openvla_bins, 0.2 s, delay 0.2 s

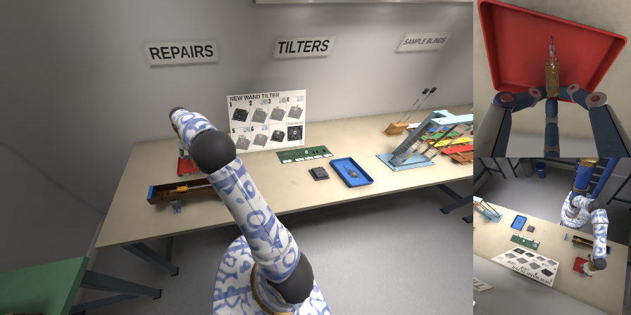R -231 -12 794, -8 55 83, -99 -14 0, 11, tips 0 -16 146, 14 8 146, -8 4 143. Base. Head -11 46. Camera 1460, 0 -70 -72

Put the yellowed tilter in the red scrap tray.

128 128 129 128 128 128 23 128 125 129 131 131 129 128 128 128 128 128 128 128 128
